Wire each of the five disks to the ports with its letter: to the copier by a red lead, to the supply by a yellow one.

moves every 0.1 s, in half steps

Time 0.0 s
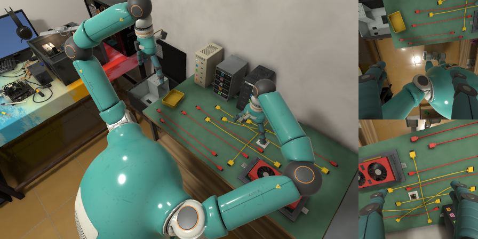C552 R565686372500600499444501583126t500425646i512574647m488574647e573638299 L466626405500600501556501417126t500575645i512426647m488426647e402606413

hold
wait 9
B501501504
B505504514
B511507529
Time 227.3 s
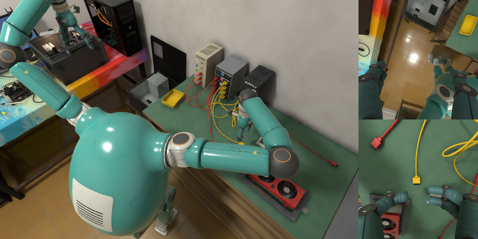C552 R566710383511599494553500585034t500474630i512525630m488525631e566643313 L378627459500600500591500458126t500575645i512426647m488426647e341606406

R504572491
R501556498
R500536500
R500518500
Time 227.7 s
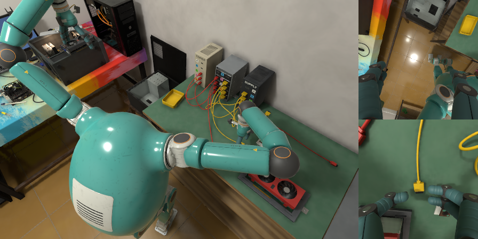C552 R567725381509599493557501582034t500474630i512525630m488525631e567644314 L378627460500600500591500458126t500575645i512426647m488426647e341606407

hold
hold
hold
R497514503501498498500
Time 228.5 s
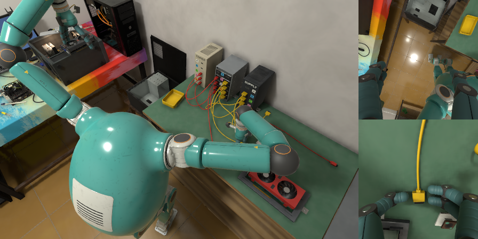C552 R566732381510599493555500584034t500474630i512525630m488525631e568645317 L378627460500600500591500458126t500575645i512426647m488426647e341606406

R500514500
R501508498
hold
Rt500508500i500493501m500492500
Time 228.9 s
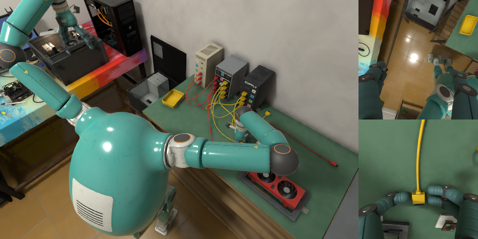C552 R566733382511599494555499584034t500474629i512525629m488525631e568646317 L378627460500600500591500458126t500575645i512426647m488426647e341606406

Rt500512500i500489501m500488500
Rm500488500
Rt500505501i500491502m500498500
Rt500499498i500502500m500496497
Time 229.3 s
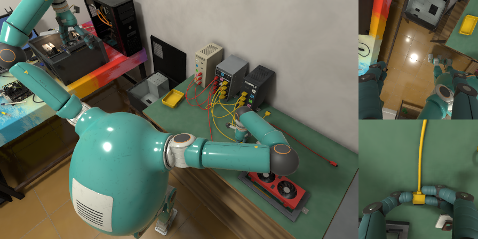C552 R566733381511599494555499584016t500483630i512513630m488519632e568646317 L378627460500600500591500458126t500575645i512426647m488426647e341606407

Rt500503496i500501499m500492495
Rt500507494i500499497m500488493
Ri500499499m500490495
Rt500510495i500495499m500487495
Rt500510496i500496500
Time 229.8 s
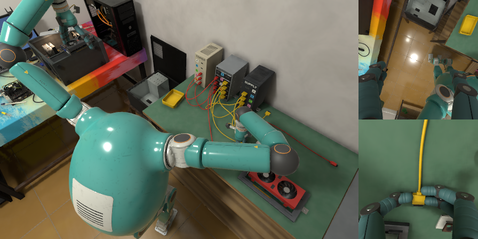C552 R566733381511599494555500584015t500482627i512512628m488518630e569646317 L378627460500600500591500458126t500575645i512426647m488426647e341606406

Ri500496500m500486495
Rt500511495
hold
R500500500
R500494500
R500482500
R500468500t500508497i500499500m500488495
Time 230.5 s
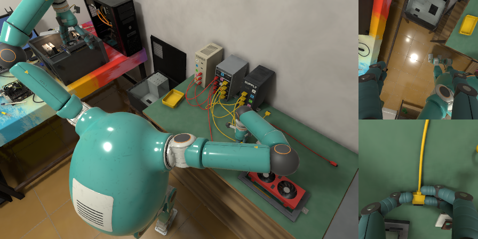C552 R566731381511599493555500584015t500483628i512512629m488518631e568645316 L378627460500600500591500458126t500575645i512426647m488426647e341606406

R499448502t500507497
R500426500e491494479
R500412506500494500500
R499408519500482500500
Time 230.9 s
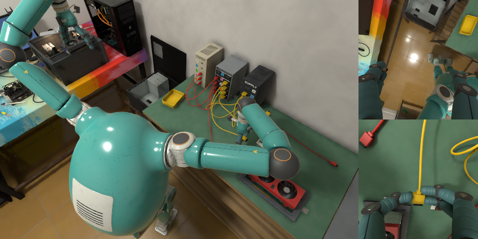C552 R566716382511599494553499585015t500483629i512512629m488517631e566644313 L378626459500600501591501458126t500575645i512426647m488426647e341605406

R499418534498466499500t500509495i500498499m500488494
R497432553498448499500t500510494i500497498m500487493
R497442564498438499500t500511494i500496498m500486493
R497448568501434498500
